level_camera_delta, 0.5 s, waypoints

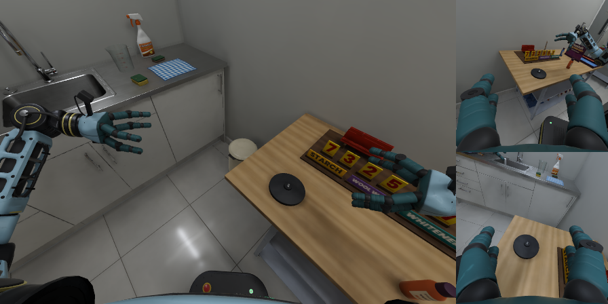R 329 334 205, -67 41 62, 57 -24 78, 112, tips 19 -66 131, 19 66 131, -19 66 131, -19 -66 131. L -239 309 340, 96 26 14, 19 -18 -96, 112, tips 19 66 131, 19 -66 131, -19 -66 131, -19 66 131. Base. Head 3 50. Camera 1423, 0 76 65, 100 0 0

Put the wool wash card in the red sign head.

R499500500500500500500 L499500500500500500500 B531442636
